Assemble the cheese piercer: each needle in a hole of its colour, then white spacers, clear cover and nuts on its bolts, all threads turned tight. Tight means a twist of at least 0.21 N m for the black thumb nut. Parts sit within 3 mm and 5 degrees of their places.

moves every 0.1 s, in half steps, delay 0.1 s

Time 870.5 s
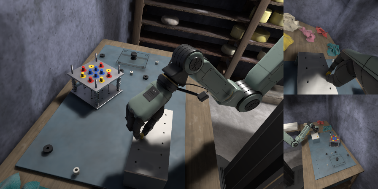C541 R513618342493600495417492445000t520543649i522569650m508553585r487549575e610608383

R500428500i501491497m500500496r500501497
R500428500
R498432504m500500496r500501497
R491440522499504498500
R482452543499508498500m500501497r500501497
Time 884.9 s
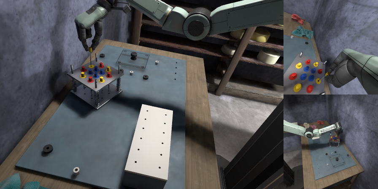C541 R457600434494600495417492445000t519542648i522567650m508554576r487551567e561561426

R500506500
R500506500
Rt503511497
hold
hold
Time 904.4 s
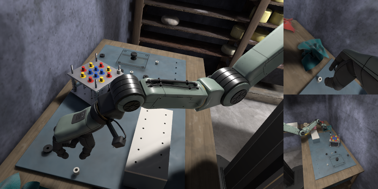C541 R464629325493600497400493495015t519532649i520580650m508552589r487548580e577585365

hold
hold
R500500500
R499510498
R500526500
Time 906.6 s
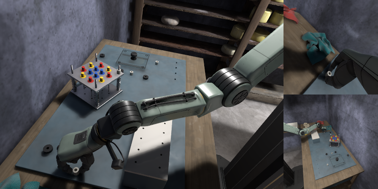C541 R464645324492600499401492493006t520538649i521573650m508552589r487548580e578585364

Rt500502499i501496499r500500499
Rt500506497i501493497m500500497r500500497
R500492500m500500496r500500496
R500476500t501509498i501493498m500500496r500500496
R501460504m500500496r500500496
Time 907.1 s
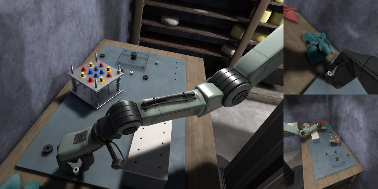C541 R464645324492600499401492493003t519539648i521570650m508552587r487548577e578585364

R501450512499502498500
R503442530i501492498m500500496r500500497
R504436555m500500496r500501497
R504438572
R506442581t501507498m500501497r500501498
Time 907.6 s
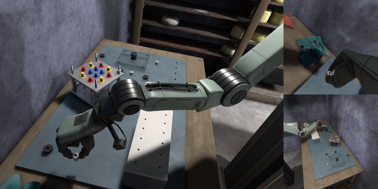C541 R465630330492600499400492494003t519540649i521571651m508553581r487549572e579587367

R505450586
R506454591r500502499
R506456591
R507460592500500497500
R507464595
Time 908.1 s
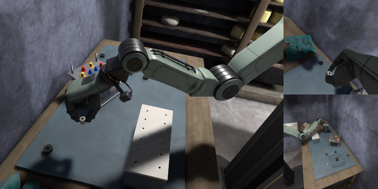C541 R466616354492600499401492494004t519539649i521570651m508554578r487551569e580590378

R505466594
R505468594
R507470595
R507476592500500497500
R506482588
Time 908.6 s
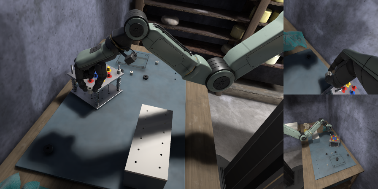C541 R468607380493600499400493494004t519539649i521570651m508554578r487551569e578590390

R504492572
R503502548
R501506524502500499500
R500504507
hold
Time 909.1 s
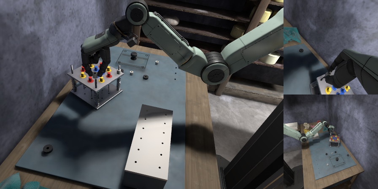C541 R469605397494600499400494494004t519539649i521570651m508554578r487551569e578590398

R500500500
hold
R500502500
R502506499
R502510499
R502510499
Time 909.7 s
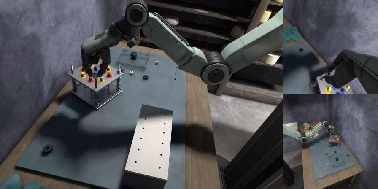C541 R469606397494600499400494494004t519539649i521570651m508554578r487551569e578590397

R502508499
R500508500
R500508500
R500506500
R500504500
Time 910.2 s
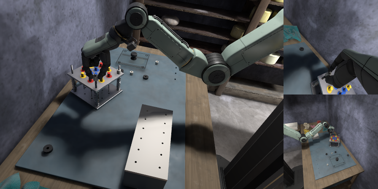C541 R469608397494600499400494494004t519539649i521570651m508554578r487551569e579591397

hold
hold
hold
R500514500
R500528500
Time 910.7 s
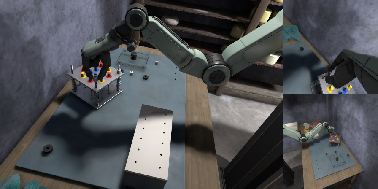C541 R469609397494600499400494494004t519539649i521570651m508554578r487551569e579591397

R500534500
R500530500
R500524500
R500516500
R502508499
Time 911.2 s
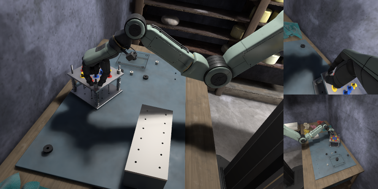C541 R469617397494600499400494494004t519539649i521570651m508554578r487551569e582593397

hold
R500500500
hold
Rt502506499i501495499
Rt500502500i500498500
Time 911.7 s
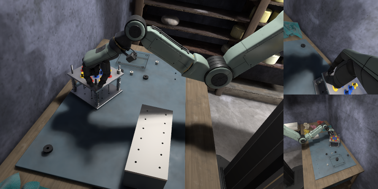C541 R469618397494600499400494494004t520539649i521570651m508554578r487551569e582593397

Rt500499500i500500499
Ri500500499
Rt500499500i500501500
Ri500501500
Rt500497500i500503500
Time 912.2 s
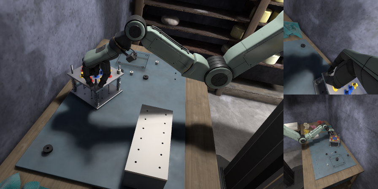C541 R469618397494600499400494494007t520537649i521572651m508554578r487551569e582593397

Rt500495500i499507500m500500502r500499503
Ri499506500m500501505r500498506
Rt500499500m500499508r500499506
Rm500500505r500499506
Rr500499504
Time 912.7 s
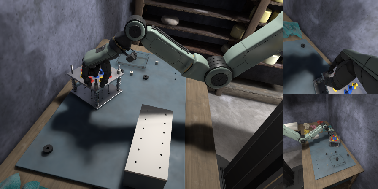C541 R469618397494600499400494494014t519533649i521578650m508553584r487550576e582593397

Rt500501500m500500503r500499503
Rm499500503
hold
Rm500500502
R500496500
R500482500
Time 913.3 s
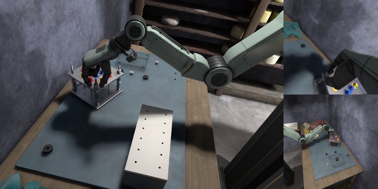C541 R469618397494600499400494494013t520534649i521579650m508553588r487548579e582593397

R501466502m500499501
R502460503
R505458506500502500500
R517464522500506500500
R531470542500510500500
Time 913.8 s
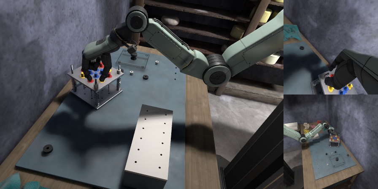C541 R470609398494600499400494495012t520534649i521579650m508552590r487548579e580591397

R549482561500512500500
R559492575500512500500
R563502580500512500500
R561508581500512500500
R561512581500512500500
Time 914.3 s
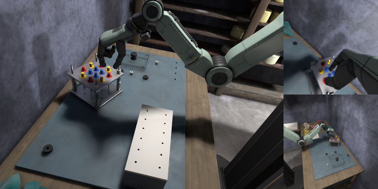C541 R483605415493600500400493506012t520534649i521579650m508552590r487549579e588597403

R563514580499510498500
R563516580500510497500
R561518581502510499500
R560518580500510500500
R560518580500510500500
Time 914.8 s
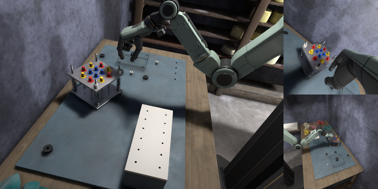C541 R500609438493600500402493516012t520534649i521579650m508552590r487549579e600602410

R562522579502512499500
R562522579502512499500
R562524579502510499500
R560524580500510500500
R559526578500510500500
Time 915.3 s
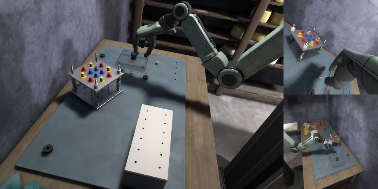C541 R517615460492600501404492526012t520534649i521579650m508552590r487549579e611606415

R559526578502512499500
R561528577502512499500
R559530575500512500500
R558534574500512500500
R553534568502512499500
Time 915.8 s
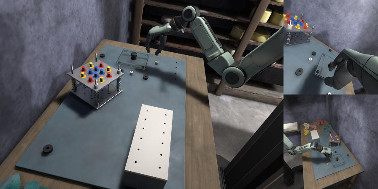C541 R533623483492600501407492536012t520534649i521579650m508552590r487549579e619607419

R538532551502512499500
R523526530502510499500
R510514513
hold
R500500500
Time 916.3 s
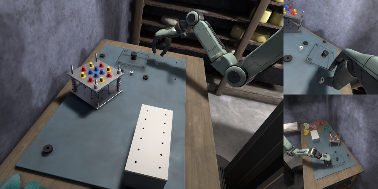C541 R542630495493600502411492544012t520534649i521579650m508552590r487549579e623608420

hold
R500502500t500499500
R500516500t500498500i500502500
R500532500
R502542499
R500544500501500502500
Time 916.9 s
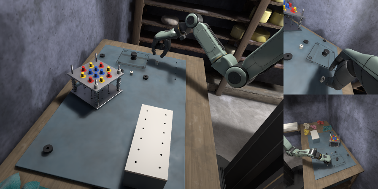C541 R543634495493600503411493544014t519532649i521580650m508552590r487549579e623608419

R500542500
R500534500
R500526500
R502520499
R502510499
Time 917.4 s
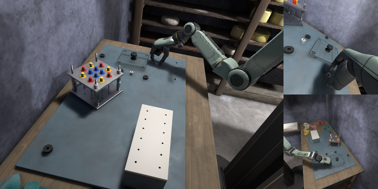C541 R542644495492600503411492544015t519532649i521580650m508552590r487549579e625609417

hold
hold
Rt500505500i500495500
Rt500507500i500494500
Ri500494500
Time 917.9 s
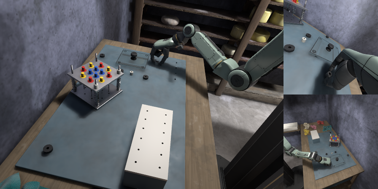C541 R543645495492600503411492544012t519534649i521578651m508552590r487548579e626609416

Rt500506500i501494500
Rt500506500i501494500
Rt500502499i500497499
Rt501506498i501494498m500500498r500500499
Rt501507497i501493497m500499496r500500496
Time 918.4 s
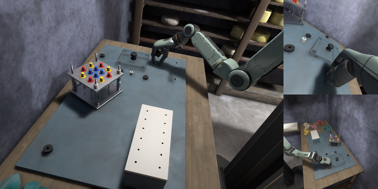C541 R543645495492600503411492544004t520539649i521573651m508552590r487548579e626609416

R500492500t500508498i501493498
R500474500i501493498m500500496r500500496
R496460498m500500496r500500497
R488454491500498500500m500500496r500500497
R470452477499496498500m500500496r500501497
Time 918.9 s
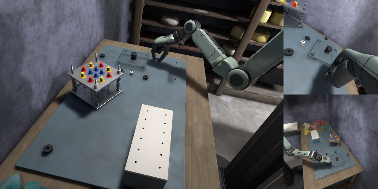C541 R542639494492600503411492544003t520540649i521572650m508552583r487549574e625609417

R447448462499492498500
R430450450500492500500m500501497r500501498
R425456444500492500500
R424460442500492500500m500501498r499501498
R422464443500492500500
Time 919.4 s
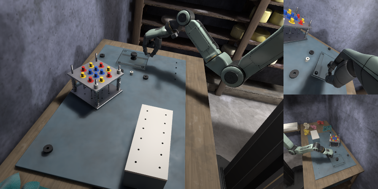C541 R526626482493600503408492538003t520540649i521572650m508553579r487550570e617607419

R421468442498492501500
R421470442497494500500
R421470442500494500500
R420472440500492500500
R420474440500492500500
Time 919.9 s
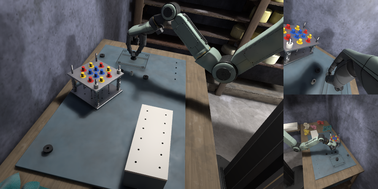C541 R504617465493600502405493532003t520540649i521572650m508553578r486551569e604602418

R420474440498494501500
R420476440498494501500
R420476440501494502500
R420478440501494502500
R419478439500492500500
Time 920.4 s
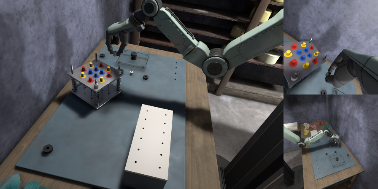C541 R481611448494600502404493526003t520540649i521572650m508553578r486551569e588594415

R419480439498492501500
R420482440500492503500
R420484440501492502500
R419484439500494500500
R420486440498494501500
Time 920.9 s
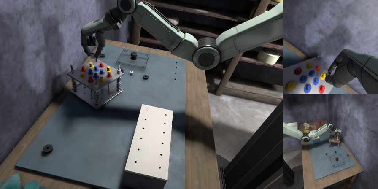C541 R459606431494600501402494519003t520540649i521572650m508553578r486551569e572582411

R422490443500492503500
R435498454501492502500
R456506468501492502500
R476508485500494503500
R492504496
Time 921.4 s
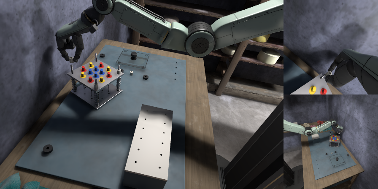C541 R442605418495600501401495512003t520540649i521572650m508553578r486551569e559567406

hold
hold
hold
R502504499
R500508497
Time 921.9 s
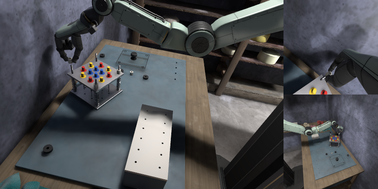C541 R441605418494600500401494511003t520540649i521572650m508553578r486551569e559567406

R500510497
R500510500
R500510500
R500508500
R502506499
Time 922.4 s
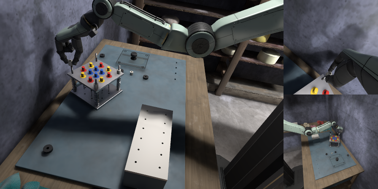C541 R441608417494600500401494511003t520540649i521572650m508553578r486551569e559567405

R502508499
R500510500
hold
hold
R501500502
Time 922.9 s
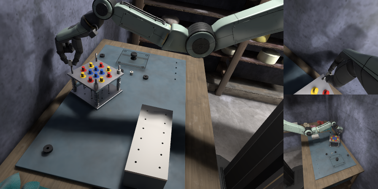C541 R441608417493600500401493511003t519540649i521572650m508553578r486551569e559567405

R503492500t502507498
R500488500
R500486500
R500488500
hold
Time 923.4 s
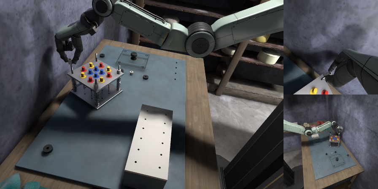C541 R441606417494600500401494511003t521540649i521572650m508553578r486551569e559567405

hold
hold
R502504499
R502508499
R502512499
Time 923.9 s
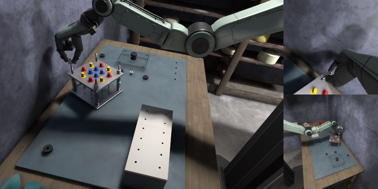C541 R442606417494600500401494511003t521540649i521572650m508553578r486551569e559567405

R500510500
R500510500
R500508500t499507498
R500506500
R500504500
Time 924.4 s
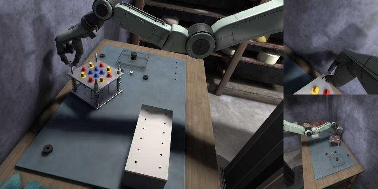C541 R442609417494600500401494511003t520540649i521572650m508553578r486551569e559568405

hold
R500502500
hold
hold
R500512500
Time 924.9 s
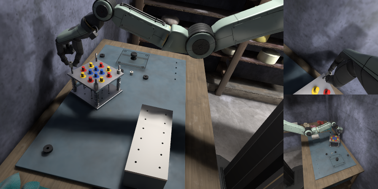C541 R442610417494600500401494511003t520540649i521572650m508553578r486551569e559568405

R500524500
R500532500
R500532500
R500524500
R500516500
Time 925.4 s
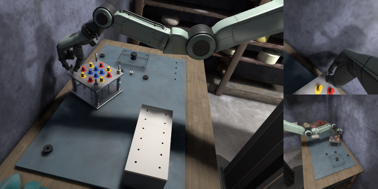C541 R442616417494600500401494511003t520540649i521572650m508553578r486551569e560569405

hold
hold
R500500500
hold
Rt500505499i501495499
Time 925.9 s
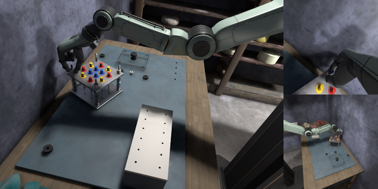C541 R442618417494600500401494511003t520540649i521572650m508553578r486551569e560569405

Rt500502500i500498500
Rt500499500i500501500
hold
Rt500499500
Ri500501500
